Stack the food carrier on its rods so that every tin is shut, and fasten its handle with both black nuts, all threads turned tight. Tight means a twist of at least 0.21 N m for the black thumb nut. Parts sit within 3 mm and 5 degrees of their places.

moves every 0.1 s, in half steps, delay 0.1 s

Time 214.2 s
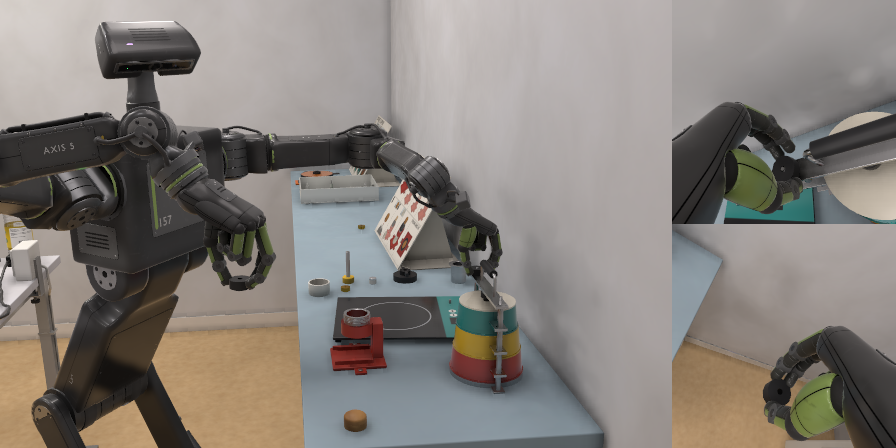C515 R463574480500600500598500480021t516527624i524563626m506564625r489543556l478542551e364536482 L568611597500600500403500474025t516472625i523432625m506431626r490460566l479461560e515559663

L495498506500610500500t499494499i500501500m500503499r500500499l501500500
L497498505500602500500t497503501i500496501m500499501r500500502l500500502e483498552
Re502494501 L500498504498548499500t497506501i500494501m500497501e492486521
L502498501498476499500t497506500i500493500m500496500
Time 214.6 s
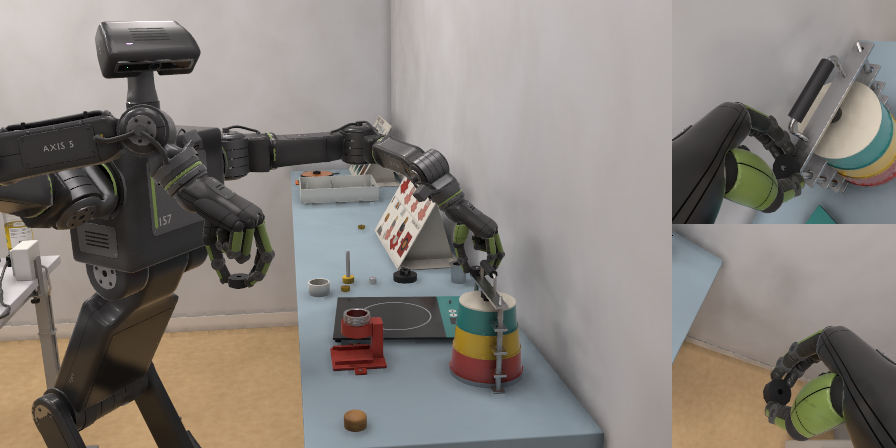C515 R463573480500600500598500480021t515528624i524563626m506564625r489543556l478542551e364536481 L567611597500600501414499551023t518470624i523434625m507431626r491460565l479461559e510560678

L501498498500426500500i500498500m500498500
L502496496498400499500t500503500m500500499
L502496496499388497500t500502500
L503498499501384498500
